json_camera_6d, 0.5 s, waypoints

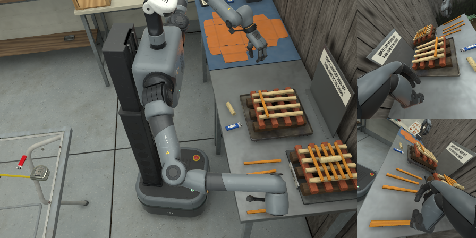R 362 313 1275, 7 61 79, 39 -75 54, 9, tips 17 28 108, 26 65 110, 6 44 75, -13 40 67. L 387 -310 1624, 10 63 77, -67 -53 52, 25, tips 17 -26 124, 25 -67 125, 6 -68 124, -13 -40 67. Base. Camera 2100, -9 -63 -77
{"right": {"position": [0.362, 0.313, 1.275], "rotation": [-0.919, -0.268, 0.289, 0.388, -0.746, 0.541], "gripper": 0.009, "thumb": [0.017, 0.028, 0.108], "index": [0.026, 0.065, 0.110], "middle": [0.006, 0.044, 0.075], "ring": [-0.013, 0.040, 0.067]}, "left": {"position": [0.387, -0.310, 1.624], "rotation": [-0.731, 0.571, -0.373, -0.675, -0.526, 0.517], "gripper": 0.025, "thumb": [0.017, -0.026, 0.124], "index": [0.025, -0.067, 0.125], "middle": [0.006, -0.068, 0.124], "ring": [-0.013, -0.040, 0.067]}, "base": [0.000, 0.000, 0.000]}

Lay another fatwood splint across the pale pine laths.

{"right": {"position": [0.362, 0.360, 1.285], "rotation": [-0.958, -0.169, 0.231, 0.276, -0.764, 0.584], "gripper": 0.009, "thumb": [0.017, 0.029, 0.108], "index": [0.025, 0.064, 0.110], "middle": [0.006, 0.044, 0.074], "ring": [-0.013, 0.040, 0.067]}, "left": {"position": [0.387, -0.309, 1.624], "rotation": [-0.734, 0.570, -0.370, -0.673, -0.532, 0.514], "gripper": 0.025, "thumb": [0.017, -0.027, 0.124], "index": [0.025, -0.067, 0.125], "middle": [0.006, -0.067, 0.124], "ring": [-0.013, -0.040, 0.066]}, "base": [0.000, 0.000, 0.000]}
